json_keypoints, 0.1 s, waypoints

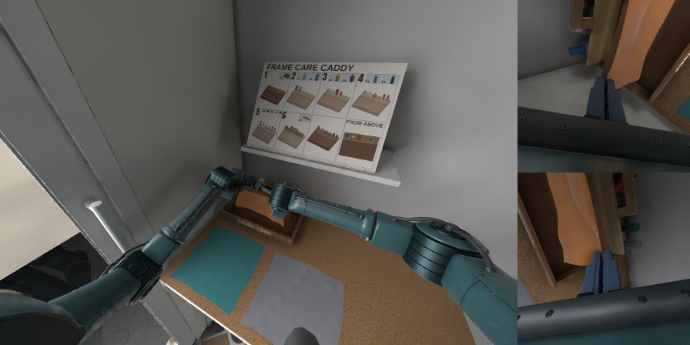R 611 27 177, 70 -2 -72, 70 -18 69, 2. L 659 212 180, 70 0 -71, -70 20 -69, 2. Base. Head 12 33. Camera 116 18 629, 82 17 -54, 21 -98 0
{"right": {"points": [527.4, 28.6, 263.1, 603.2, 28.7, 169.4, 618.9, 24.7, 184.7]}, "left": {"points": [575.0, 212.0, 265.8, 651.6, 214.6, 172.7, 667.1, 210.2, 188.1]}, "base": [0.0, 0.0, 0.000], "head": [0.208, 0.576]}

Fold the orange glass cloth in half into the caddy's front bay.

{"right": {"points": [569.2, 19.7, 250.7, 651.2, 19.3, 162.6, 664.4, 16.0, 177.2]}, "left": {"points": [619.6, 204.3, 255.7, 699.2, 205.6, 165.3, 713.4, 201.7, 180.1]}, "base": [0.1, -0.6, 0.000], "head": [0.217, 0.576]}
